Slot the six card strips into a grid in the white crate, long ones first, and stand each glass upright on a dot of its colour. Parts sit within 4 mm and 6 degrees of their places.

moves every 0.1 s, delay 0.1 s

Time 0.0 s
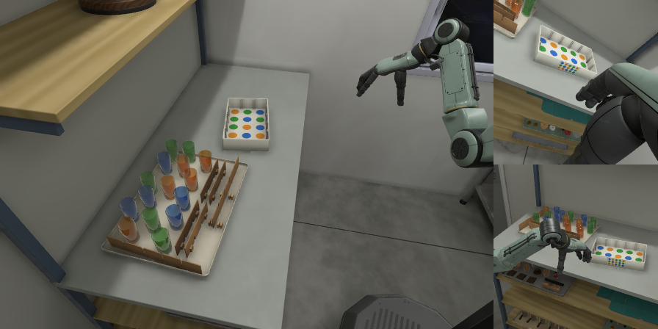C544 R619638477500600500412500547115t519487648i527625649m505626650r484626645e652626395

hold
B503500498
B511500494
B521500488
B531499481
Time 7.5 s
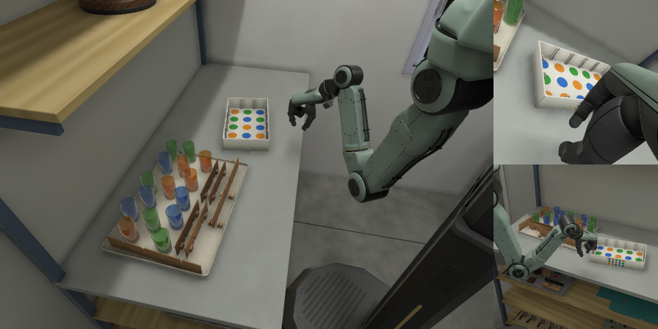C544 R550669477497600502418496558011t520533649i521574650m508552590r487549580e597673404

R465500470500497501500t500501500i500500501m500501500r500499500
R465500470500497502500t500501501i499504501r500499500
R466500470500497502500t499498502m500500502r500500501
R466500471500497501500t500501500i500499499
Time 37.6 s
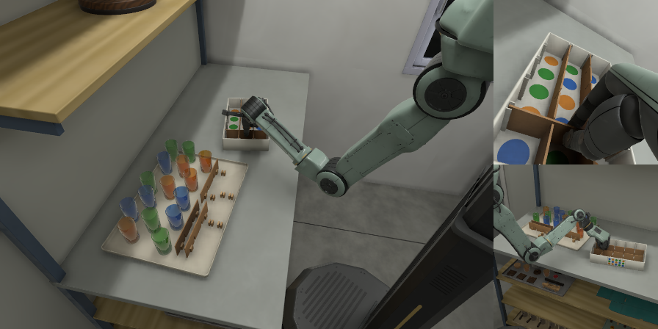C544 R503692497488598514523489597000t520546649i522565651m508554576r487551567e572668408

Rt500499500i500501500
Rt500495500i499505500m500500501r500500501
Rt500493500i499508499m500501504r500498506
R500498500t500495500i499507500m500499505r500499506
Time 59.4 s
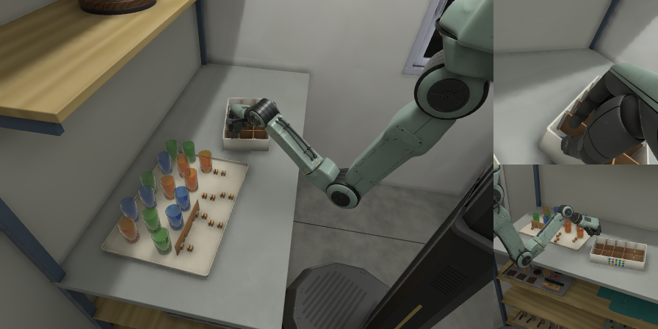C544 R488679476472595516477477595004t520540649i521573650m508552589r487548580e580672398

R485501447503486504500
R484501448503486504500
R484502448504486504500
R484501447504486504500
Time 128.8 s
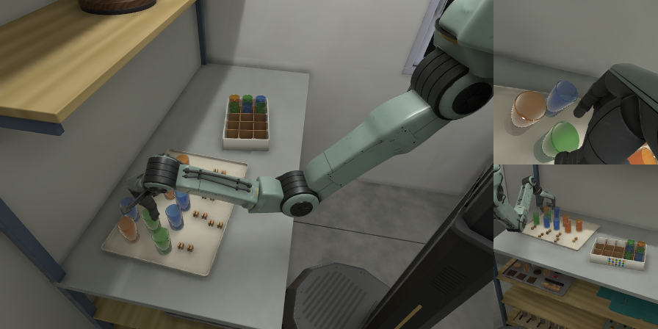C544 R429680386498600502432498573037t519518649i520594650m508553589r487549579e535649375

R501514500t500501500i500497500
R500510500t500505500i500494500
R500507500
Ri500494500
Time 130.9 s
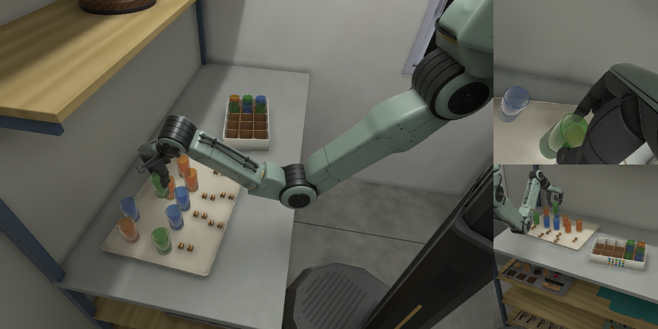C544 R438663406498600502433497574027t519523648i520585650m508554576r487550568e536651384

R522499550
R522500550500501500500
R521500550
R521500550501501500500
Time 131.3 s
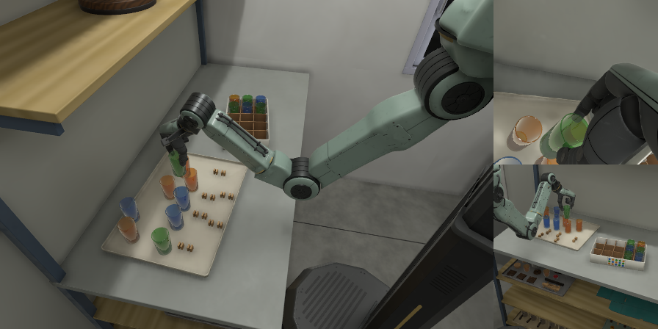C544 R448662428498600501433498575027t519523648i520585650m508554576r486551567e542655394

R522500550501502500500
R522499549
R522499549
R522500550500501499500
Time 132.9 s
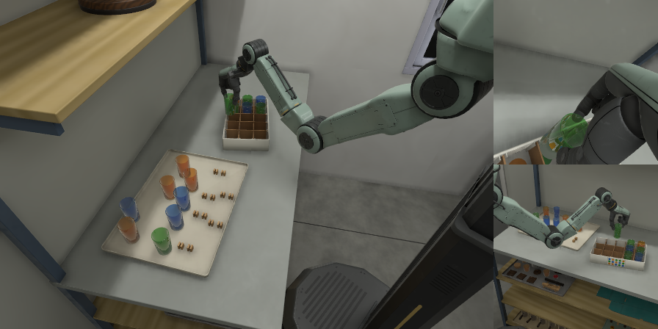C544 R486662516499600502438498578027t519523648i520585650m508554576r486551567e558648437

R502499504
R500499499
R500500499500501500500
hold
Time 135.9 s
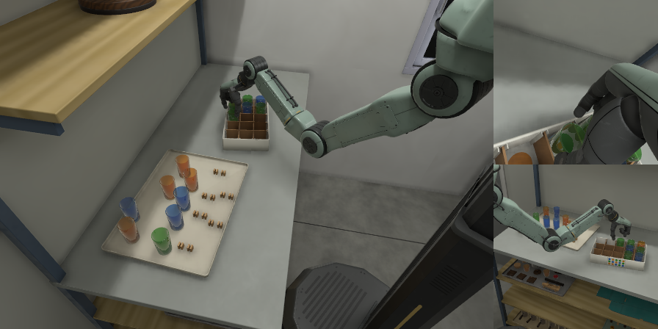C544 R485678516499600501436498577038t520517648i520594650m508553587r487549577e561651434

R474496456500494500500m500500502
R475498457499494500500
R475498457499495500500
R475499457499495500500
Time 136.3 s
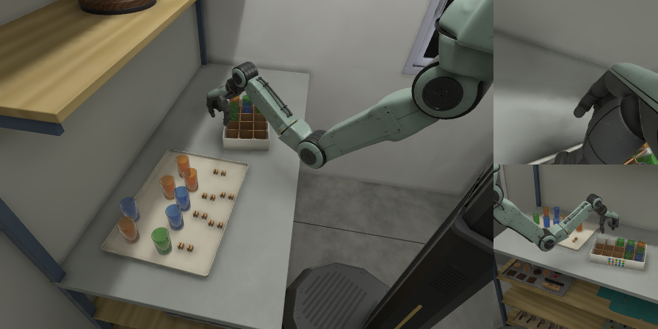C544 R474676496499600501429498571037t519518648i520594650m508552590r487548580e558655426

R475499457500494500500
R475499457500494500500
R475500457500494500500
R475501456499494500500
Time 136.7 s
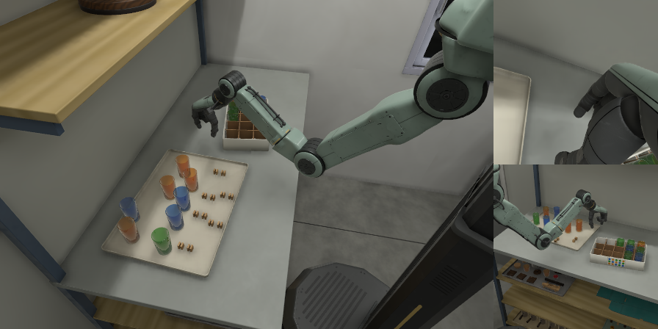C544 R462676477499600502423498564037t519518648i520594650m508553590r487548580e554656417

R475500456499494500500
R474500457500494500500
R474500458500494501500
R478501462500495501500
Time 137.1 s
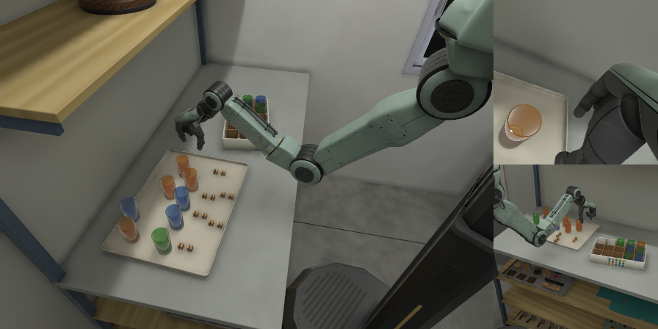C544 R451676457499600502418498557037t519518648i520594650m508553590r487548580e549656410

R483502470500496500500
R490502482
R496500493499499501500
hold
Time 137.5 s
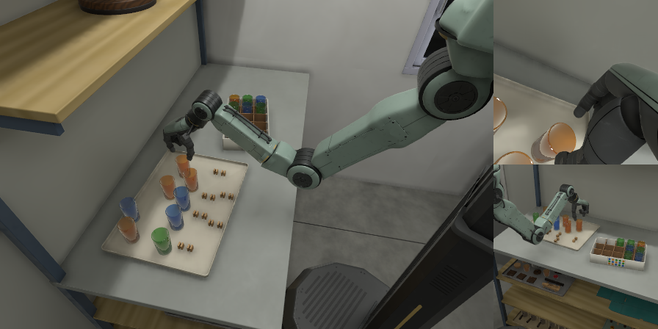C544 R444677446499600502415498553037t519518648i520594650m508553590r487548580e546656405

hold
R500502500
R500509500
R501516500
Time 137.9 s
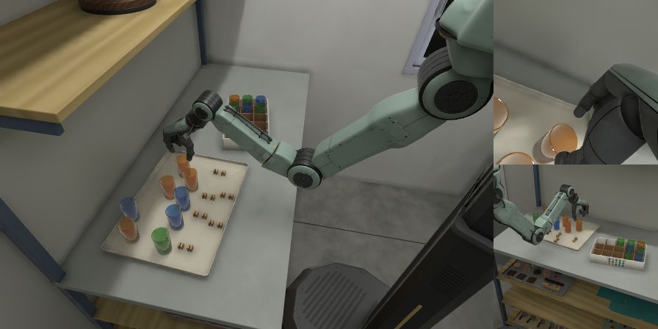C544 R444677446498600501415498553037t519518648i520594650m508553590r487548580e547656405

R501518500
R500515500t500501500i500498499
R500510500t500505500i500495499
R500506500i500495500
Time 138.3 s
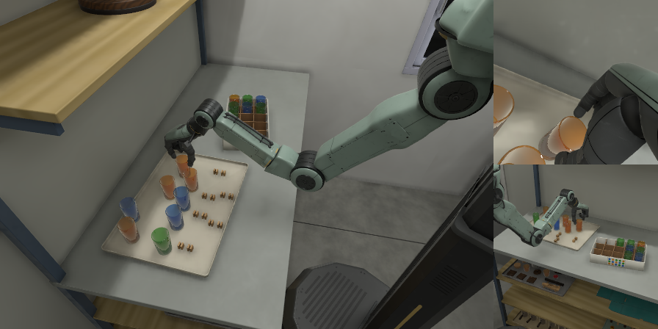C544 R444685446498600501415498553036t519518648i520593650m508553590r487548580e549657404

R500503500i500496500
Rt500504500i500496500
Ri500495500
Rt500504500
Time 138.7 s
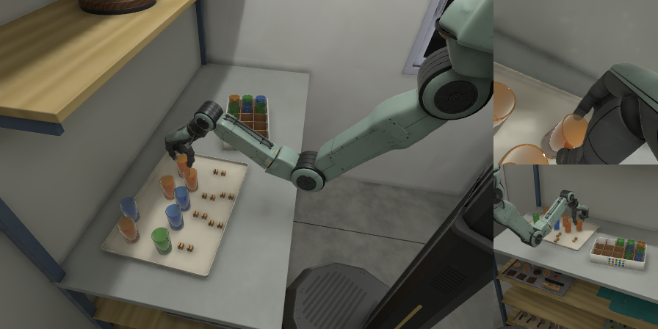C544 R444686446498600501415498553028t519523649i520588650m508553590r487548580e549658404

Rt500501500i500499500
Rt501506499i501495499m500500498r500500498
Rt501511498i501490498m500499496r500500496
Rt501512498i501488498
R500498500t501513498i501487498m500500496r500500496
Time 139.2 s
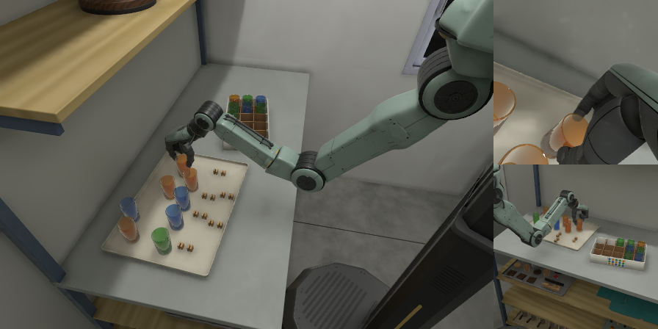C544 R444686446498600501415498553025t519525648i520587650m508552587r487549577e549658404

R501485500m500500496r500500497
R502471502m500500496r500500497
R508463511500502500500m500500496r500501497
R516462521500504499500
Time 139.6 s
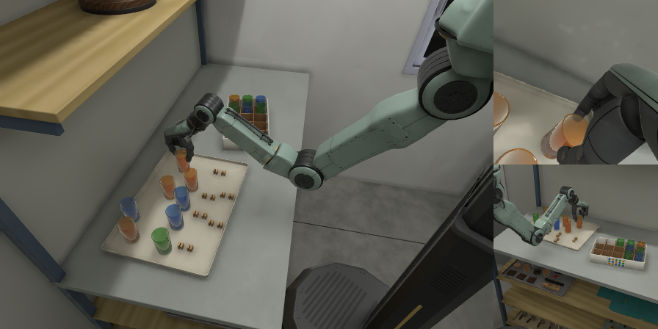C544 R445677447498600501415497553025t519525648i519586650m508552582r487549573e548657405

R524470531500504499500m500500496r500501497
R529479537500504500500
R531486540500504500500m500501497r500501497
R532490540500504499500
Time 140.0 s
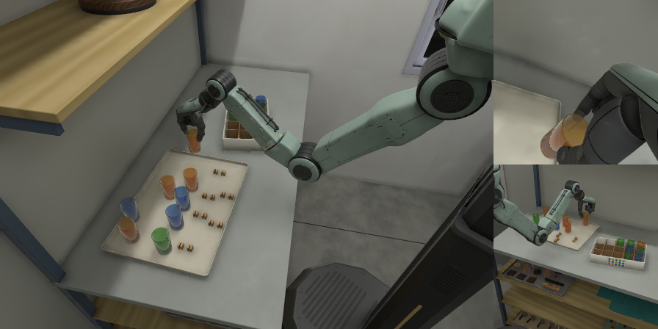C544 R456665461498600501419497558025t519525648i519586650m508552578r487550570e548655411

R532493540500504499500
R532495540500504500500m500501499r500501499
R532497541500504500500
R532498541500503499500
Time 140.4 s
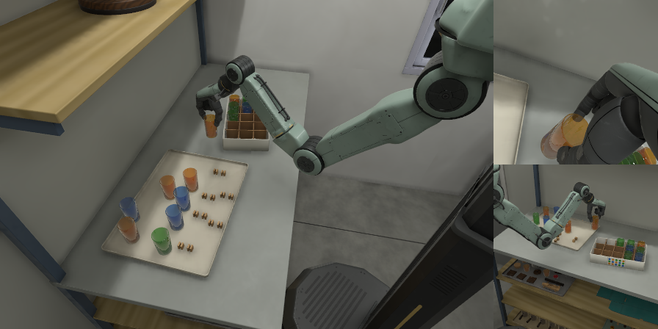C544 R471662479498600501422497563026t519525648i519586650m508554576r487551568e554655419

R532499541500504499500
R532500540500504500500
R532500540501504500500
R533499541501504500500
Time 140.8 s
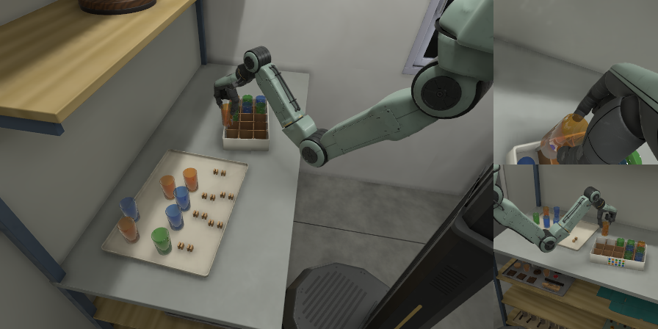C544 R485662497498600501426498567026t519525648i519586650m508554576r487551568e560655427

R533500541500504500500
R531500539500504500500
R526501533501503499500
R520502525501503499500
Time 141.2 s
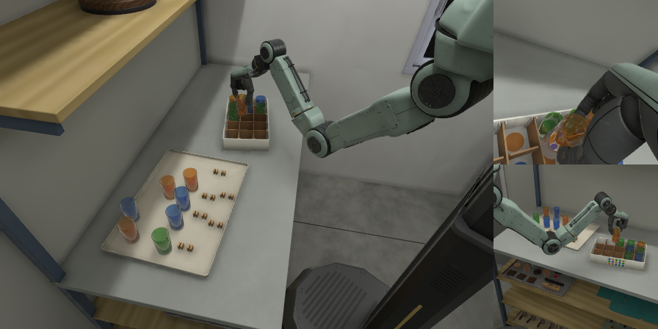C544 R499662515498600501430498572026t519525648i519586650m508554576r487551568e566653435

R510501513500502500500
R503500503
hold
hold
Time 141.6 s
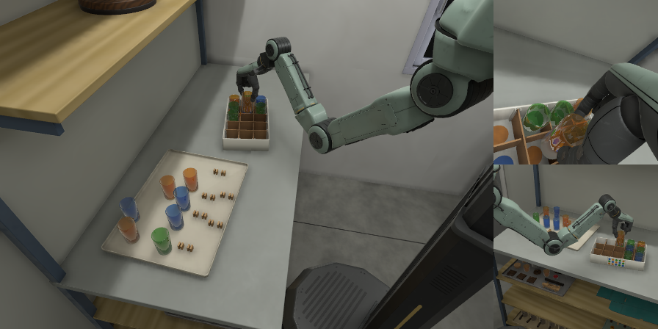C544 R504663520499600501432498573026t519525648i519586650m508554576r487551568e568652439

hold
hold
R499512500
R499525500501500500500
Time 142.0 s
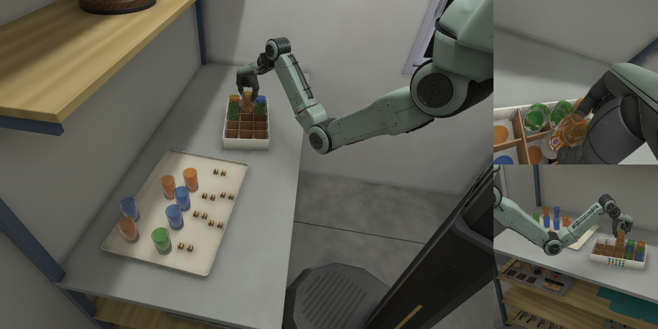C544 R503663520499600502432498573026t519525648i519586650m508554576r487551568e568652438

R499534499
R500536499
R500532500
R500525500
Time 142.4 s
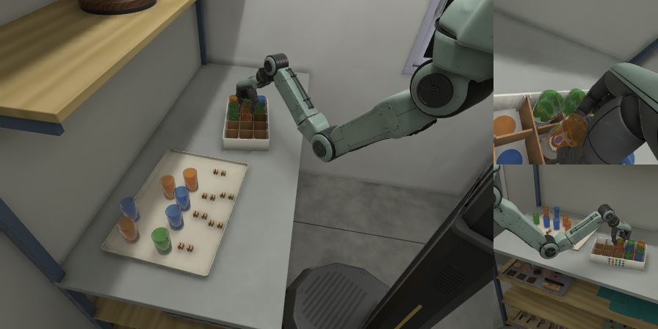C544 R503679520499600502432498573026t519525648i519586650m508554576r487551568e570656434

R500517500
R500509500
R500503500
hold
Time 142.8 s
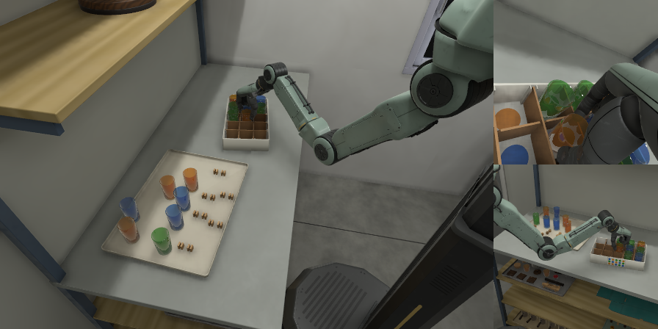C544 R503685520499600502432498573026t519525648i519586650m508554576r487551568e572658432

hold
Rt500506499i501494499
R500499500t499500500i500499500
Rt500499500i500501500
hold
Rt501500500i500501500
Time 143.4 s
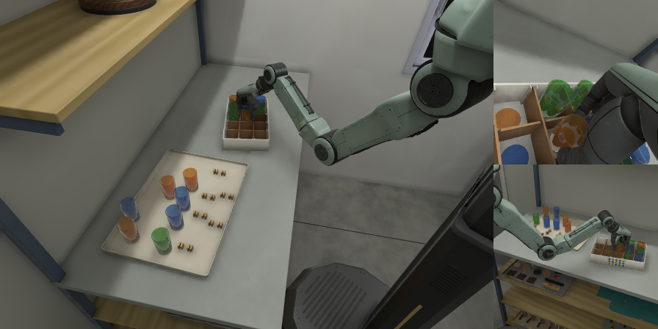C544 R503685520499600502432497573028t519523649i519587650m508554576r487551568e572658432

Rt500499500i500501500
Rt500495500i500505500m500500501r500500501
Rt500493500i500507500m500499506r500498506
Rt500495500m500500507r500499506
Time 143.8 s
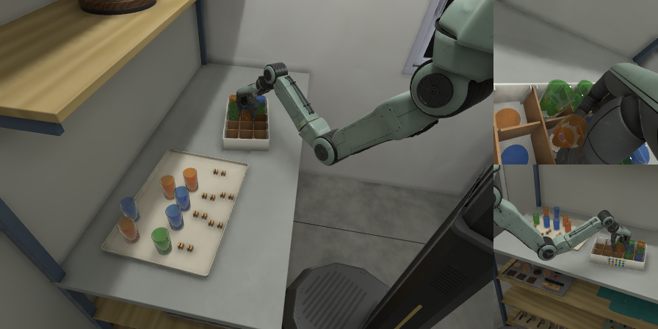C544 R503685520499600502432497573031t519522649i519589650m508554576r487551568e572658432

R499492498t500498500i500502500m500500507r500499506
R498479495500499500500m500500507r500499506
R492477483500497500500m500499506r500499506
R484485466500494500500r500499504
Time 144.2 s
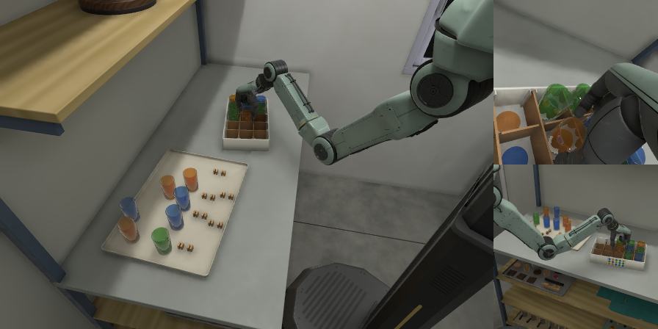C544 R503681519499600502431497573038t519517649i519594650m508553585r487550575e571657432

R479493455499493500500
R478496452499493500500m500500501
R478498453500493500500r500500501
R478500454499492500500
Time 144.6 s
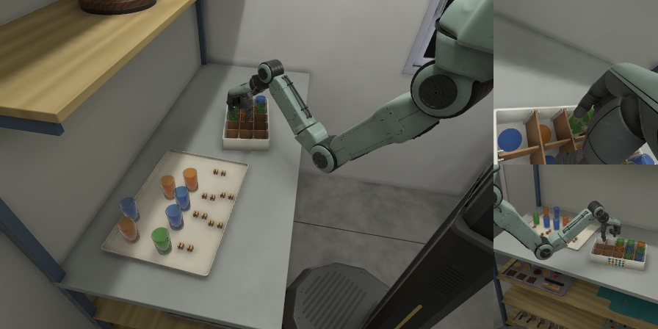C544 R494676501498600502425497566037t519517649i519594650m508552589r487549579e569660425

R477500453499492500500
R477501453499493500500
R478500453499493500500
R478500453499492500500
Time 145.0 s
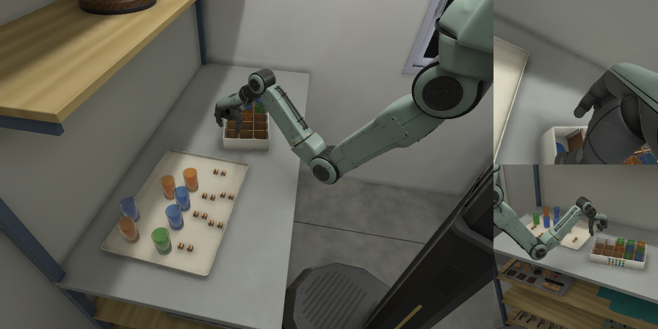C544 R484676480498600502418497557037t519517649i519594650m508553589r487549580e567663416

R478500454500492500500
R478500454500493500500
R478500453499493500500
R478500453499493500500
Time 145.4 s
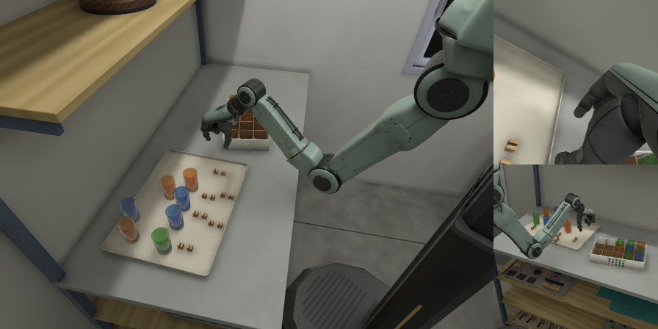C544 R474676459498600502412497547037t519517649i519594650m508553589r487549580e565665408

R478500454499493500500
R478500454499492500500
R477500454499492501500
R477500453500493501500
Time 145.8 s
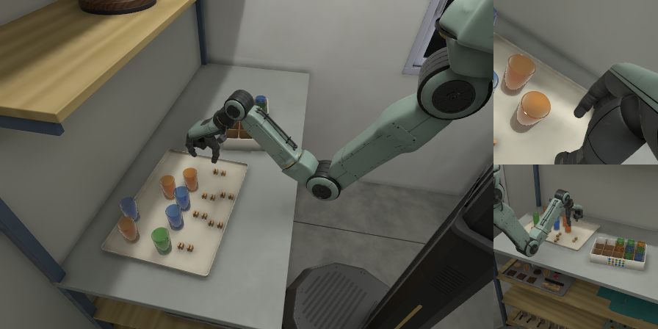C544 R464676438498600501407498537037t519517649i519594650m508553589r487549580e561665401

R478500453500493500500
R479500454499493500500
R481501459499493500500
R484502468500494500500
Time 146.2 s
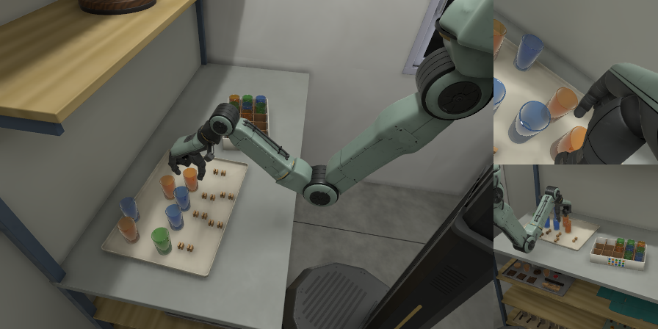C544 R454676417498600501404498526037t519517649i519594650m508553589r487549580e557664395

R490501480
R497501492499499501500
hold
hold
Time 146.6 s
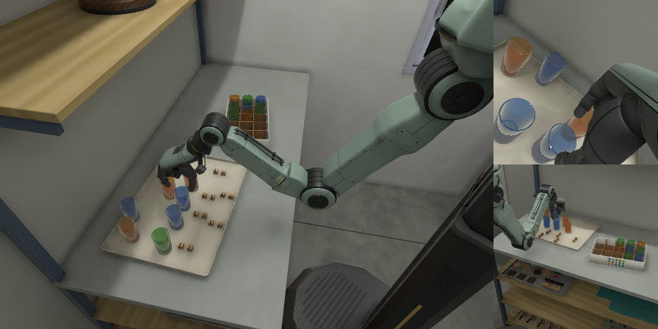C544 R449677407498600501402498521037t519517649i519594650m508553589r487549580e554663392

R500501501
R500509500
R501516500
R501517500
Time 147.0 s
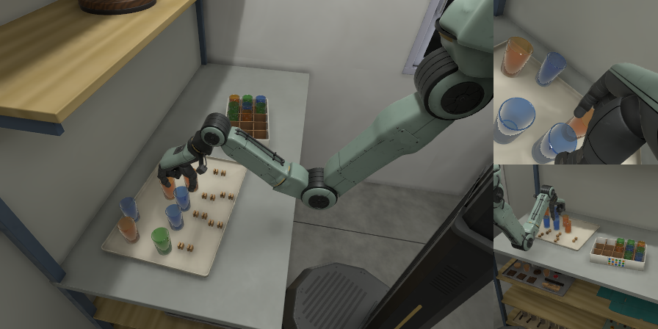C544 R449678407498600501402497521037t519517649i519594650m508553589r487549580e555663392

R500514500t500502500i500498500
R500511500t500505500i500495500
R500507500i500495500
R500503500t500505500i500494500
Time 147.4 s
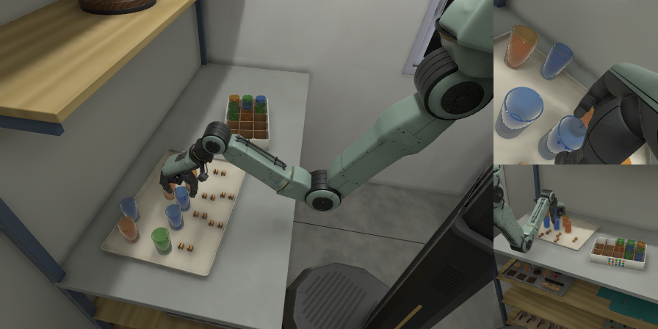C544 R449685407498600500402498521035t519519649i519592650m508553589r487549580e558665391

Rt500504500i500494500
Rt500504500i500494500
Rt500499500i500499500
Rt501504499i501495499r500500499
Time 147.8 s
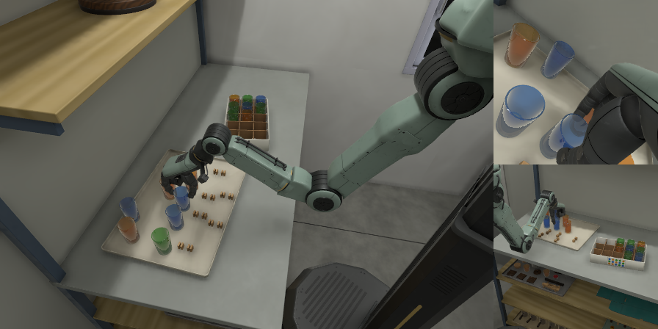C544 R449686407497600500402497521028t519523649i519587650m508553589r487549580e558665391

Rt501509499i501490498m500500496r500500496
Rt501513498i501487497
Rr500500496
R500498500t501514498i502487498m500500496r500500497
R500485500m500500496r500500497
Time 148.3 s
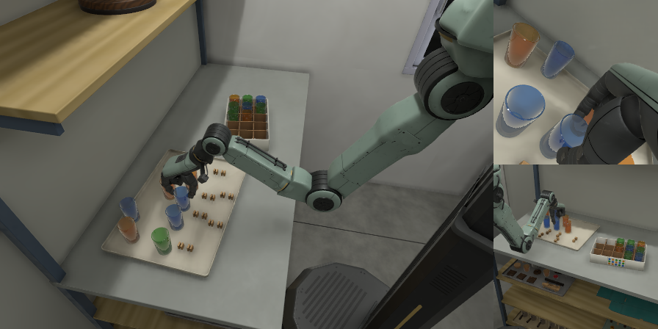C544 R449686407498600500402498521026t519524649i520585650m508553585r487549575e558665391

R501469502500501500500r500500497
R504457507500504500500m500500496r500501497
R509454514500506500500
R516463526500506499500i502486497m500500496r500501497
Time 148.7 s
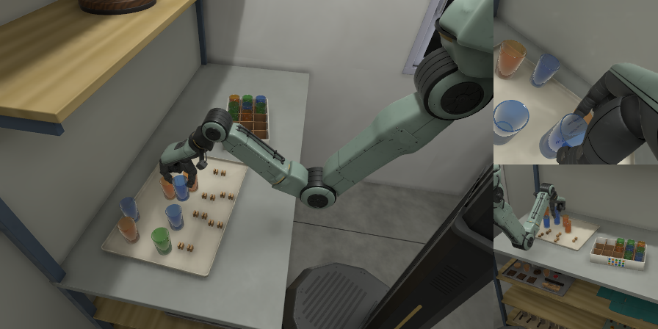C544 R450671409497600501403497525025t520525649i520585650m508553580r487549572e554663392

R523476538500506499500
R527489544500507499500m500501497r500501497
R528497546500507500500
R529500547500507500500
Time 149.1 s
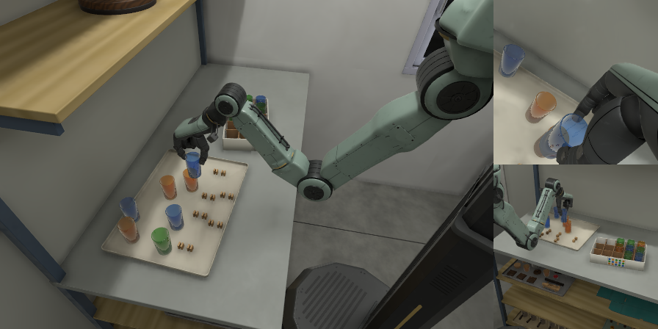C544 R461662426497600501406497534026t520524649i520585650m508553577r487550569e553662398

R529500547500507499500
R528499546500506499500
R528500546500506499500
R528500546501507499500
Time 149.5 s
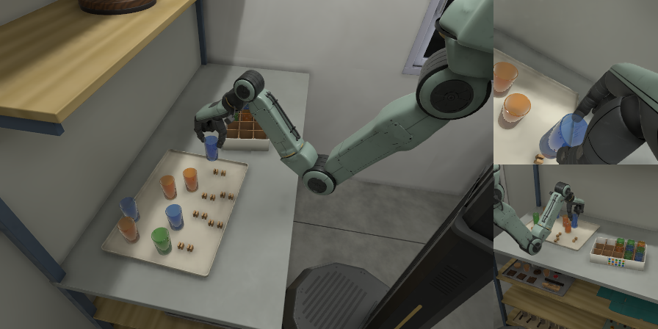C544 R474662447498600500410498543026t520524649i520585650m508554576r487551568e560663406

R528500546501507500500
R528500546500507500500
R528500546500507500500
R528500546501507500500
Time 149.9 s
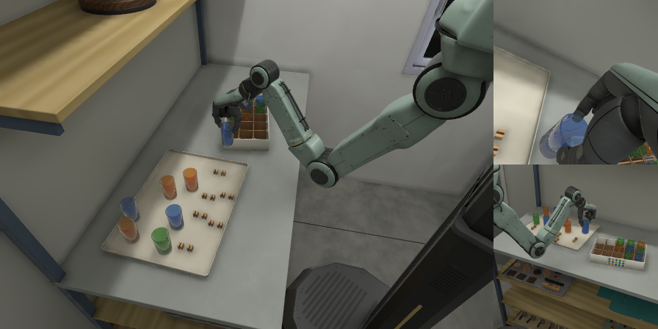C544 R487662468498600501415498553026t520524649i520585650m508554576r487551568e565663413

R528500546501507499500
R528499546500507499500
R528499546500506500500
R528500546501506500500
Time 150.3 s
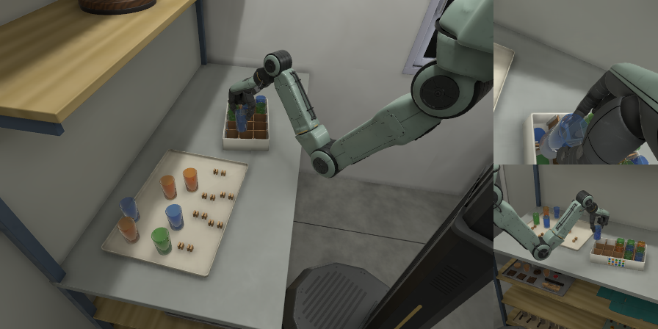C544 R499662489498600501421498561026t520524649i520585650m508554576r487551568e569662422

R528499546501507500500
R528499546501507500500
R527500545501507500500
R523501538501506499500
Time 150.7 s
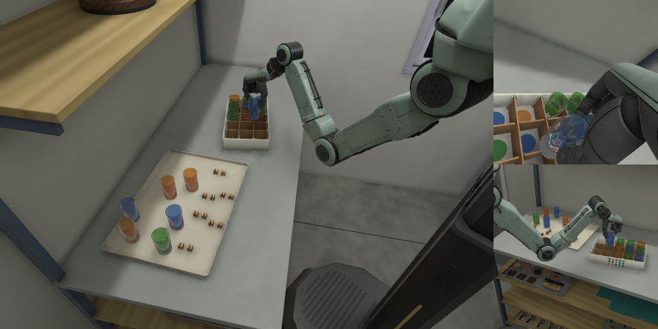C544 R512662509498600501428498569026t520524649i520585650m508554576r487551568e573658431

R518502528501504499500
R509501515501503500500
R502500504
hold
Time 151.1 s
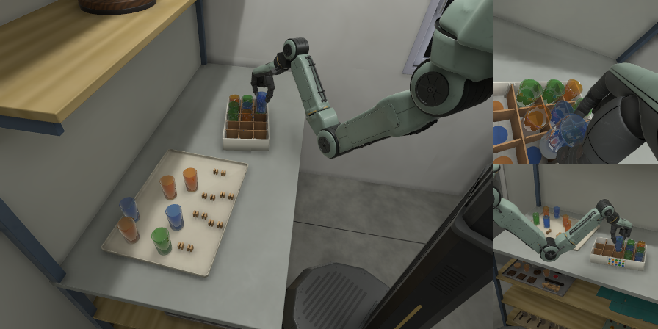C544 R519663520498600501432498573026t520524649i520585650m508554576r487551568e576656437

hold
hold
hold
R500512500500499499500
R499526500500499498500
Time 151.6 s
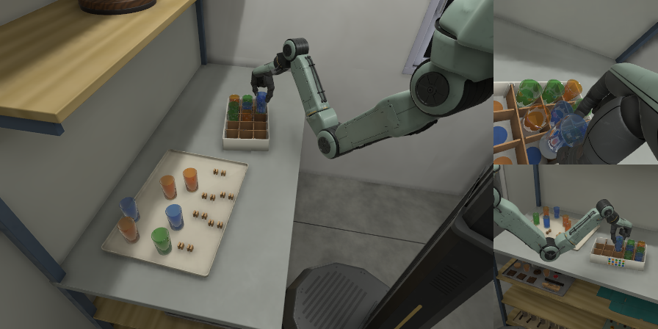C544 R518663520498600502432498573026t520524649i520585650m508554576r487551568e576656437

R499534499
R499535499
R500532500
R500526500
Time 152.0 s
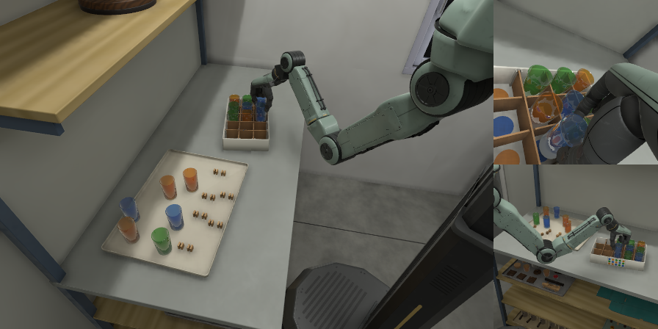C544 R518677520500600501431499573026t520524649i520585650m508554576r487551568e577659432

R500517499
R500509499
R500503500
hold
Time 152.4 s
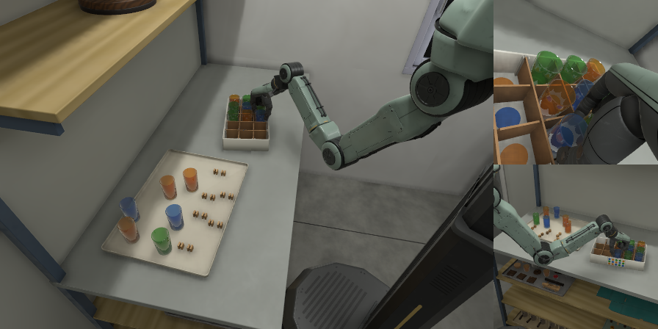C544 R518685520500600502431499573026t520524649i520585650m508554576r487551568e579661429

hold
Rt500507499i501493499
R500500500t499500500i500499500
Rt500499500i500501500
hold
Rt501500500i500501500
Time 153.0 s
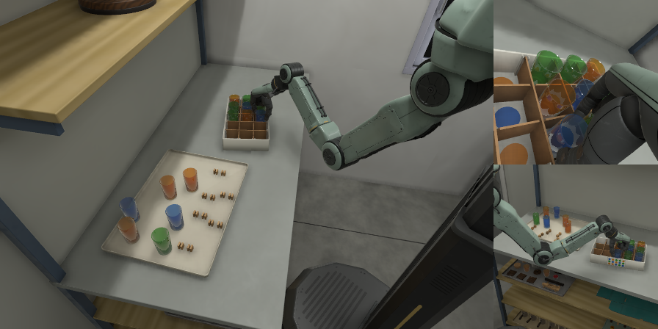C544 R518685520500600502431499573028t519523649i520586650m508554576r487551568e579661429

Rt500499500i500501500
Rt500495500i500505500m500500501r500500501
Rt500492500i500508500m500499506r500498505
R500499500t500495500m500500507r500497507
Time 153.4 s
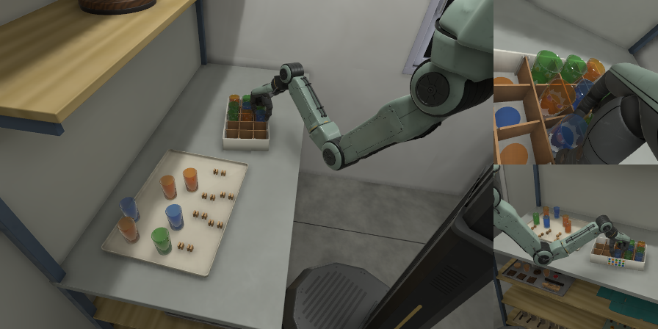C544 R518685520500600502431499573032t519520649i520589650m508554576r487551568e579661429

R499491498m500500507r500498508
R497480496i500501500m499500507r500500507
R489478486t500502500m499499506
R478484470m500499505
